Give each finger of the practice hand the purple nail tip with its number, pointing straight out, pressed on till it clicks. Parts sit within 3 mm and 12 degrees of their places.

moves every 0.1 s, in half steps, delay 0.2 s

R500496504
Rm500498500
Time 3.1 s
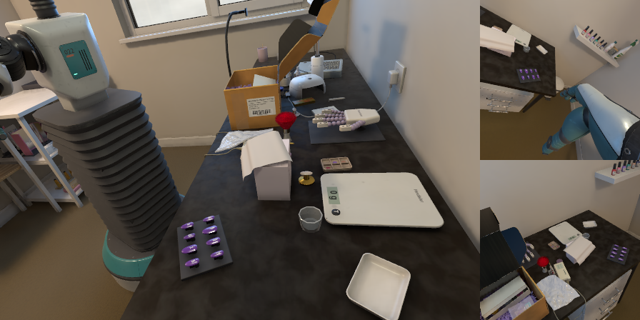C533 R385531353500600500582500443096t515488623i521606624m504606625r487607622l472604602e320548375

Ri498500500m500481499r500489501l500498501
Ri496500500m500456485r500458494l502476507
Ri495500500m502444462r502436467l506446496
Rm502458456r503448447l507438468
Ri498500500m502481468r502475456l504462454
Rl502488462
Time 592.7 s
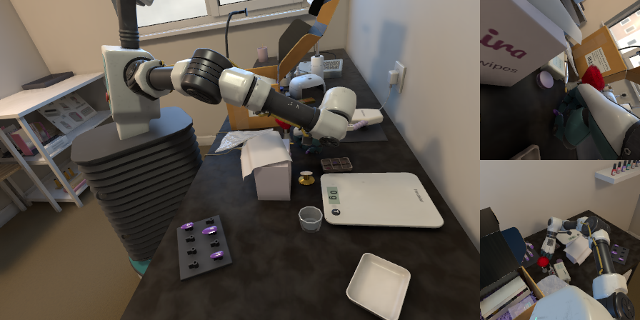C533 R539611424519596522435496576000t518535606i518556608m507543571r490540563l479539557e476535399

Ri501497498
hold
Rr499501499
hold
hold
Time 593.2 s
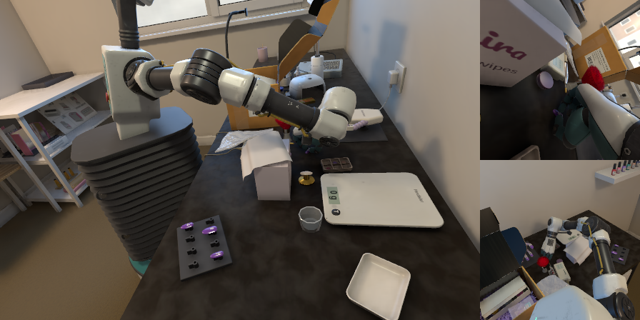C533 R538610424519596522435496576000t518535606i519556608m507543568r490541561l478540555e476535399

Rt500504499i500496498m500501499r500500499l500500499
R496492502t500504498m500501498r500501498
R496488502l501501498
R494484501i501495497m500500498r500501498
R494484501
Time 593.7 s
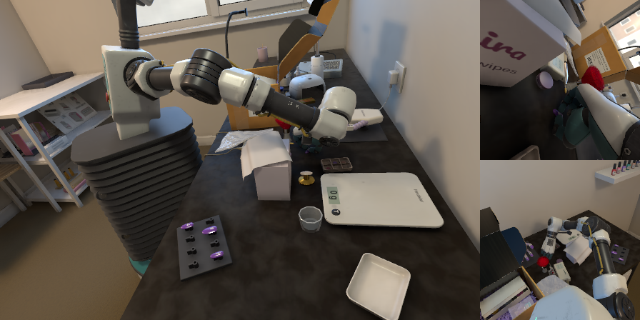C533 R539610424519596522435496576000t518535606i518556609m507544566r490542559l478541553e476535399

R496482500
hold
hold
hold
hold
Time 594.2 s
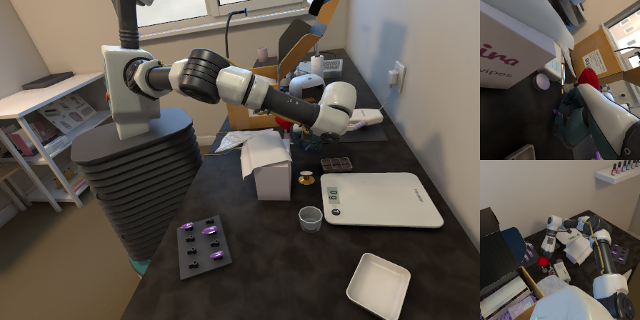C533 R538608424519596522435496576000t518535606i518556608m507544565r490542558l479541552e475535398

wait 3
R496480502500502500500
R498466504498506500500
R503458506496510502500
R507460507496512504500
R509462511497516506500
R512462515495518507500
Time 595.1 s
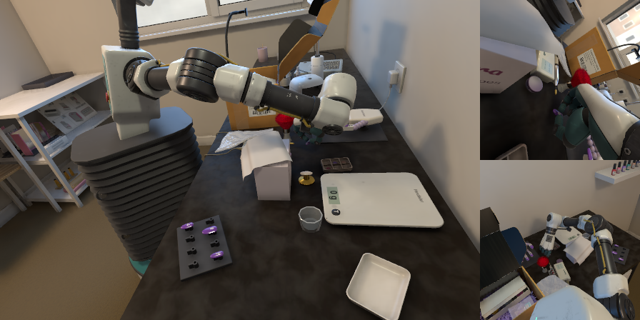C533 R540601425519596519439496579000t518535606i518556608m507544565r490542558l479541552e474533398

R517462524493524509500
R522460536493528511500
R529464547493534513500
R532470555495536513500
R533478561497536512500
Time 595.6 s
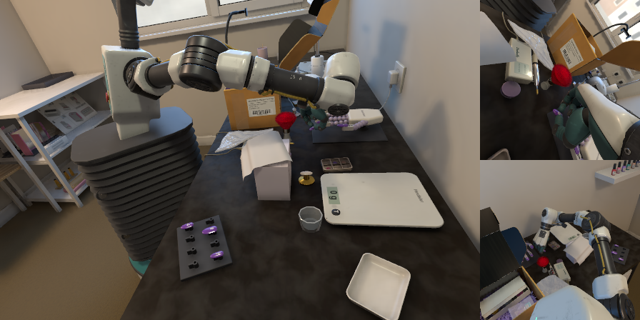C533 R544593430514598511455496589000t518535606i518556608m507544565r490542558l479541552e476529400

R531486559499532510500t500503499
R531492561499532508500
R529494561501530506500
R527494561501526506500
R526494557503522506500
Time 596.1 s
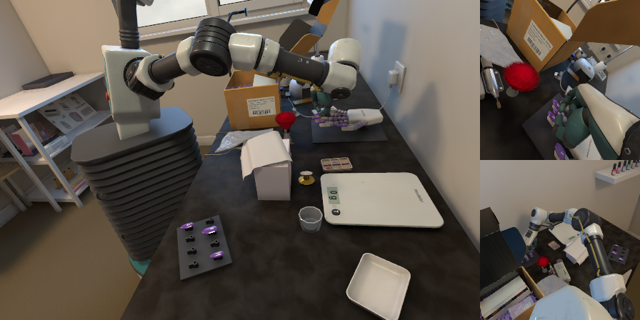C533 R554590447506600505487496599001t518535606i518556608m507544565r490542558l479541552e482522411

R526496553503520506500
R524500550502516504500
R523504548502514504500
R521510546502512504500
R521514542502508504500
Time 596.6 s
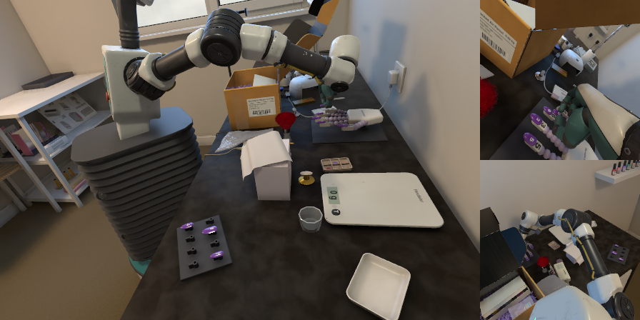C533 R561591460501600506503494600001t518535607i518556608m507544565r490542558l479541552e488520421

R518514538502506502500
R511508525
hold
hold
hold
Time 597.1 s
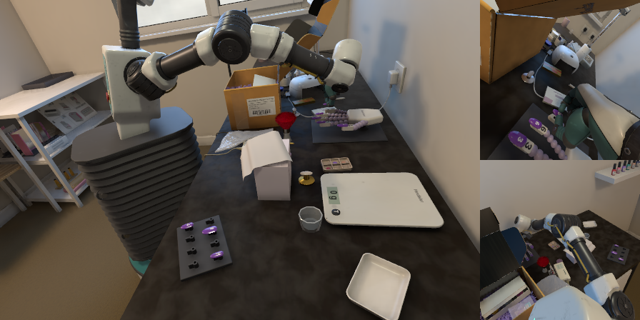C533 R565594468499600507508493599001t518535607i518556608m507544565r490542558l479541552e492522429

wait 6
R498496498
hold
hold
hold
R496500502496500500500
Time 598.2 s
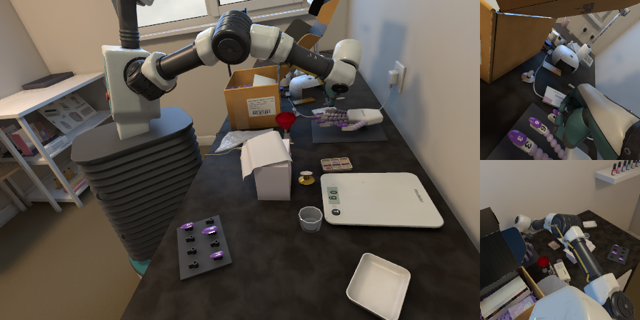C533 R565594467500600508508493599001t518535607i518556608m507544565r490542558l479541552e492522429

R494506503494502501500
R494508505492502501500
R494506503494500503500
R496502502
R496500500498500500500
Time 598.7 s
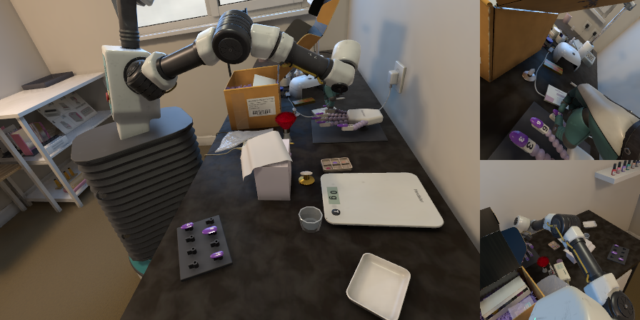C533 R565596468499600504509496600001t518535607i518556608m507544565r490542558l479541552e492522429

hold
hold
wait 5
R498498500498500500500
R498500500496498502500
R496502500496498502500
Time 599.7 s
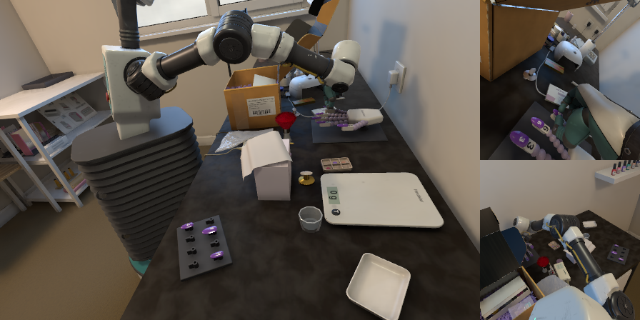C533 R565597468498600502509498600001t518535607i518556608m507544565r490542558l479541552e493522430

R496502502
hold
hold
R496498500
hold
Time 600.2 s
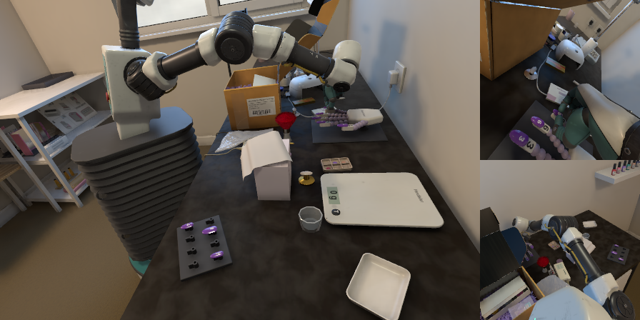C533 R565597467497600501508500600001t518534606i519556608m507544565r490542558l479541552e494523432

hold
R496500500
hold
R496502500
R496502500
R496502500
R496502500
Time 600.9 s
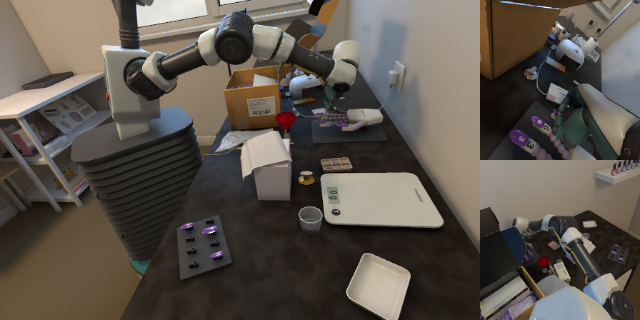C533 R565598467497600501508500600001t518534606i519556608m507544565r490542558l479541552e494523432

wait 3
R496504500
hold
R494506501
hold
R494508501
hold
R496506500
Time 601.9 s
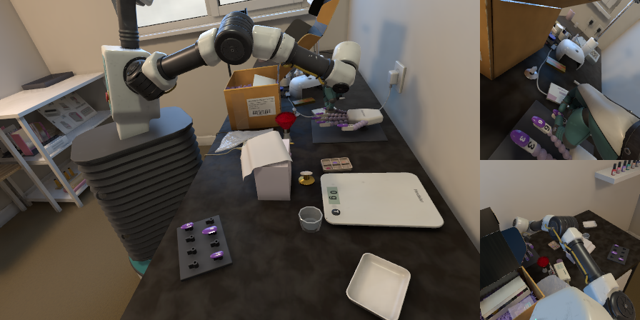C533 R565598467497600501508500600001t518534606i519556608m507544565r490542558l479541552e494523432

hold
hold
R496504502494500501500
R496502504490500501500
R496496504488500501500
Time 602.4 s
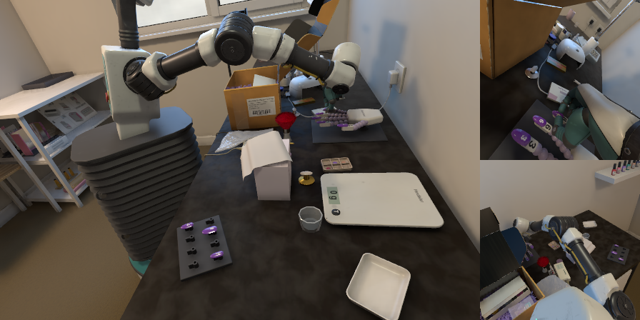C533 R565599467497600500508500600000t518534607i519553606m507544565r490542558l479541552e494523432

R496498502490500501500
R496498502490500501500t500505498
R496498502490500501500
hold
hold
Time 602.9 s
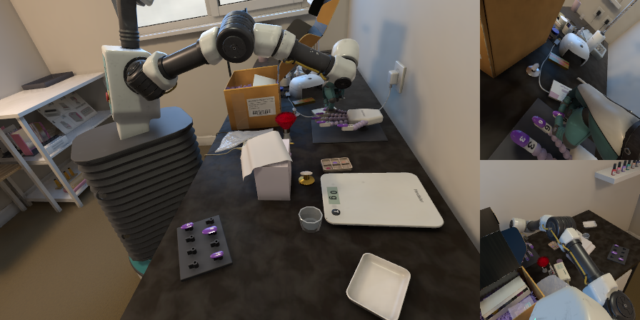C533 R565599467496600491508509599000t517534607i519553606m507544565r490542558l479541552e494523434

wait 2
R498496500
R498494500
R498492500
R496490500
R496484500i500499500
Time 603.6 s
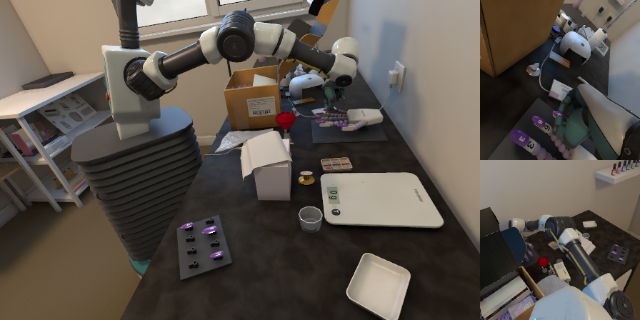C533 R565599467495599489508511599000t517534607i519554607m507544565r490542558l479541552e494522435

R496480500t500503499m500500501r500500501
R496476500i500499500m500500502r500499501l500499501
Rr500499502l500499502
Rm500500502
R498496500
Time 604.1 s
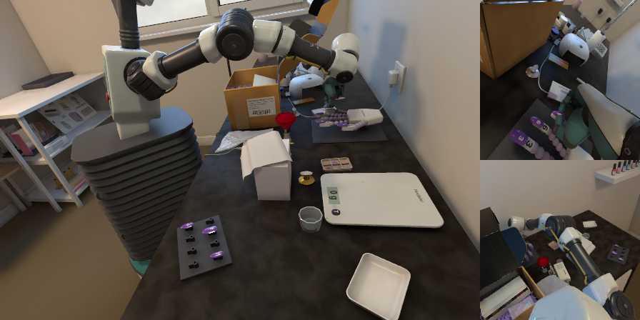C533 R565596467496599489508511599000t517535607i519554607m507544566r490542558l479541553e494521434

hold
hold
hold
R489488493504498498500
R484478484506494495500
R481474472507492493500
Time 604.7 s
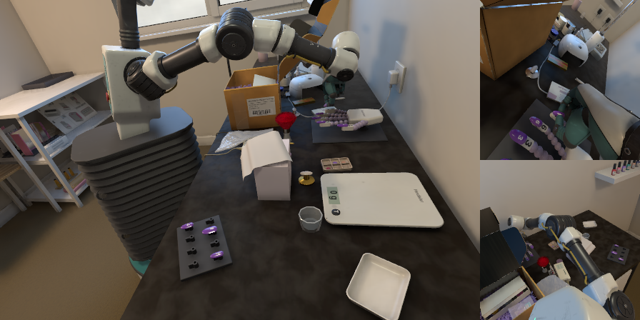C533 R565595467496599490508511599000t517535607i519555608m507544567r490541560l478540554e493520434

R478480466508490495500
R476486460508488497500
R473488453506486499500
R468490445504484500500t501503498i500499500
R463492438502480500500
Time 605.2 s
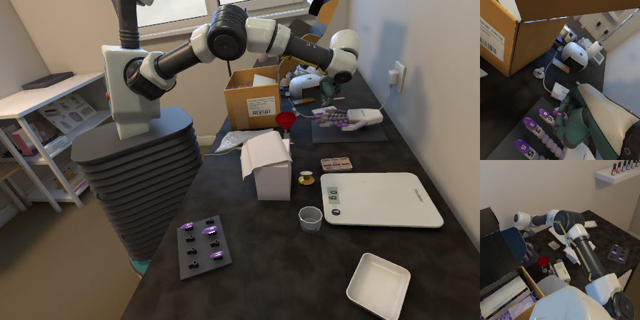C533 R561591459500600496500504600000t517535607i519555608m507544567r490541560l478540554e489519423

R461492436502478500500
R461494436502478502500
R461500438500476502500
R461504440498472500500t501503499i500497499
R461510442496470500500t501504499
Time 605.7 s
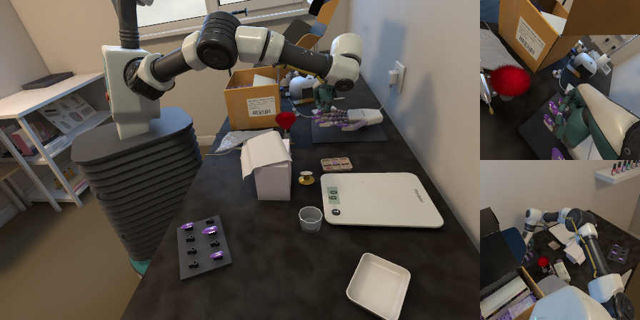C533 R553591445501600499484501599000t517536606i519555608m507544567r490541560l478540554e485521414

R462516444496470500500t501504498m500500499r500500499l500500499
R464524450498472500500t501505498m500500498
R467528457498474500500i501496498r500501498
R472538469498476500500l501501499
R475550477498478500500m500500499
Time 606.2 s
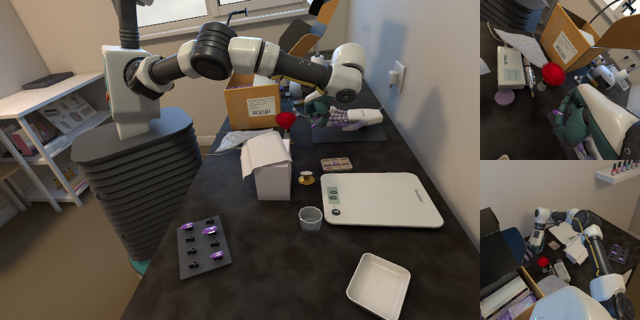C533 R544596429501600498458503591000t518536607i519555608m507544566r490541559l478540554e481526408

R480554484500484500500
R485550490500490500500
R489536495500494500500
R492520499
R494508499
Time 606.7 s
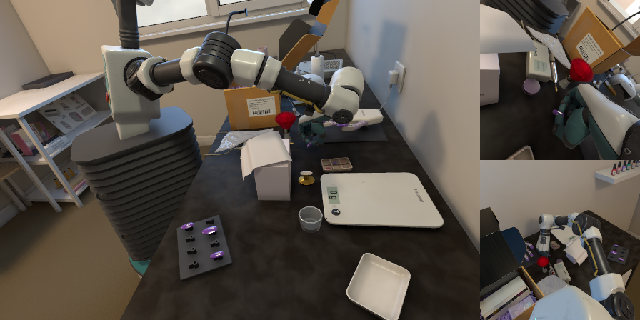C533 R540608424502600497445503584000t518536607i519555608m507544565r490542558l479541553e483531408

R494504501
hold
hold
R496496500
hold
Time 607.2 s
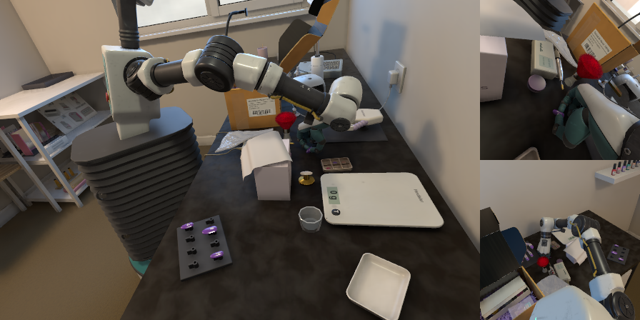C533 R539611424502600497445503583000t518536607i519555608m507544565r490542558l479541553e483532408

hold
R496496500498500502500
R496498502496500504500
R498500502495500507500
R498500502495500509500
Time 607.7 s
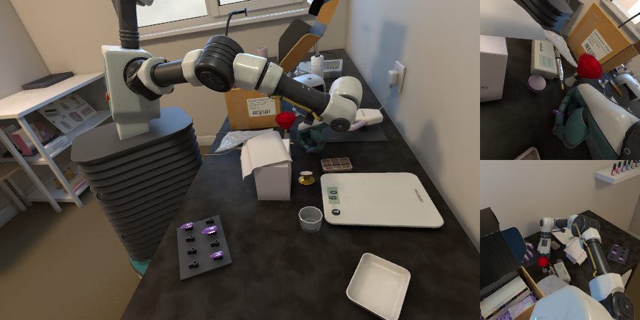C533 R539611424501600497445503583000t518536607i519555608m507544565r490542558l479541553e484532409

hold
R496498502498500502500
hold
hold
Rt500502499i500498499
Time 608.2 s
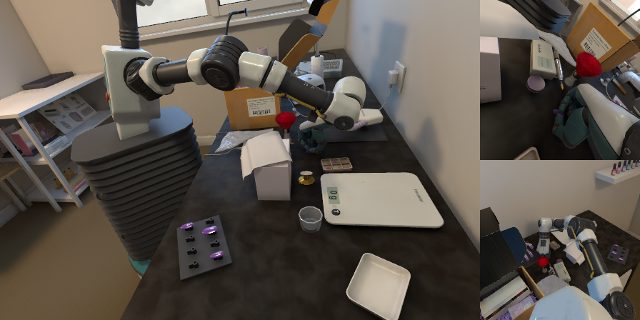C533 R539612424496600494444503583000t518536606i519554608m507544565r490542558l479541553e486532412

Rt500501500i500499500
Rt500498500i500502500
Rt500495501i500505500
Rt500495500i499506500
hold
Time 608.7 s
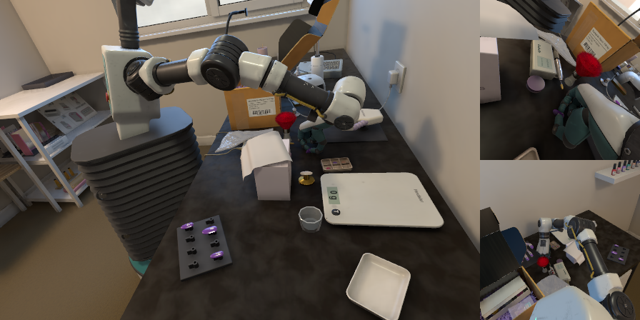C533 R539612424496600494444503583001t518534606i519556607m507544565r490542558l479541553e486533412

Rt500497500
R496496500i500502501
Rt500501500i500502501
Ri500502501
hold
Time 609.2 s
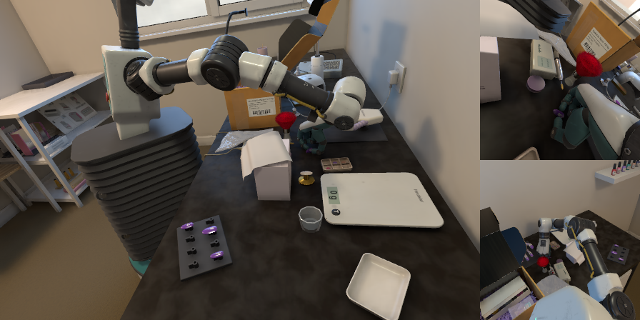C533 R539612424496600494444503583007t518530607i519560607m507544565r490542558l479541553e486532412

Ri500502501
hold
hold
R494492501503500494500i500501501
R494488499509500487500
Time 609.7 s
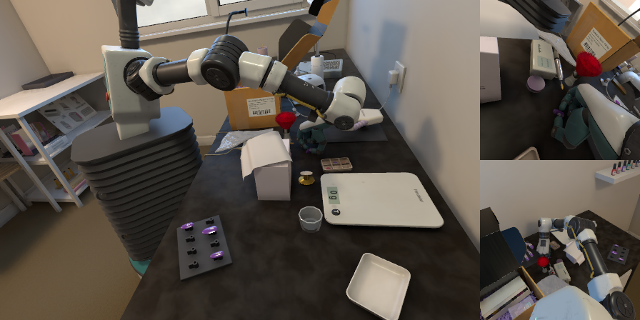C533 R539612424496600494444503583006t518532606i519561607m507544565r490542558l479541553e486532412

R494486499514500482500i499501501
R494486499516498482500i499501500m500499504r500500502l500499502
R494488501516498480500m499500506l499500503
R496490500516498480500i500500499m499500506r500497504l500498505
R494490501518496480500m500500505r500498504
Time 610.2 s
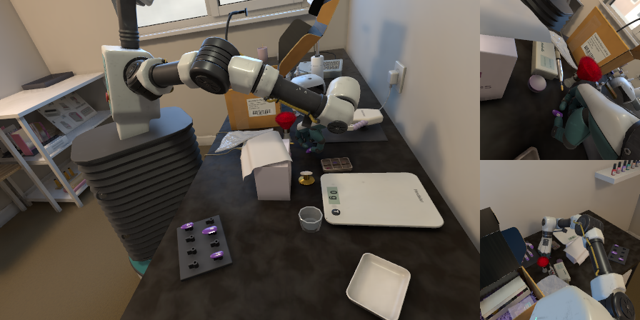C533 R539610424508600503444502583006t518532606i518562608m507543567r490542559l479541554e481532405

R494492499516494480500m500500502r500498504l501499503
R494494501510496485500m500500502
Rm500500502r500500502l500500502
hold
Rr500501502
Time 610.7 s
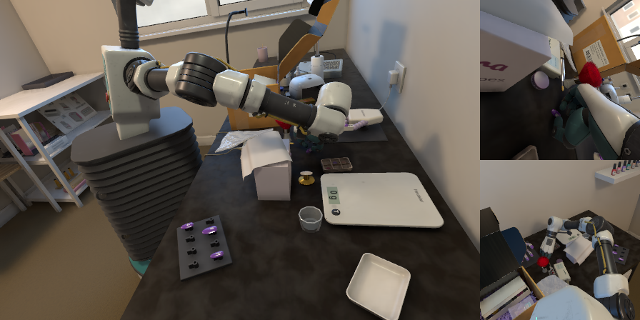C533 R540609424523596516442500581006t518532606i518562608m506543573r490540564l479539559e472536396

hold
hold
hold
hold
hold
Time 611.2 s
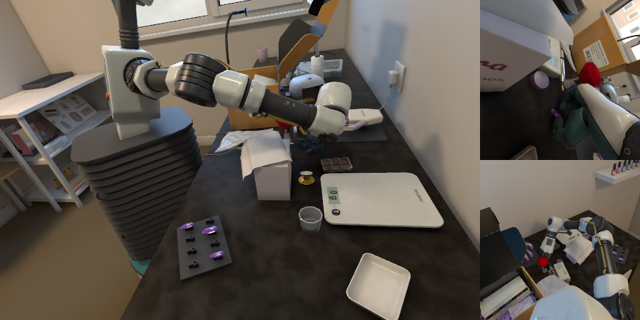C533 R540609424523596516442500581006t518532606i518562608m506543574r490541566l478539560e473536396

hold
hold
hold
hold
hold
